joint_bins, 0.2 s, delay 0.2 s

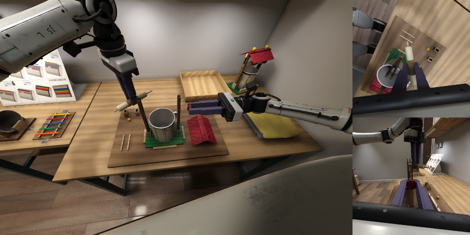R joints 41 76 -66 105 -4 49 -104, 431 -165 183, 24 97 -5, 96 -24 -17, 28. L joints 96 13 -80 74 -88 103 0, 512 46 213, 0 1 -100, 87 49 0, 21. Torso joints 346. Base. Head -16 50. Camera 144 -21 510, 61 -18 -77, -28 -96 0

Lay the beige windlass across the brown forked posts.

128 129 128 129 128 128 129 0 141 116 125 119 139 130 102 0 127 128 128 128 128 128
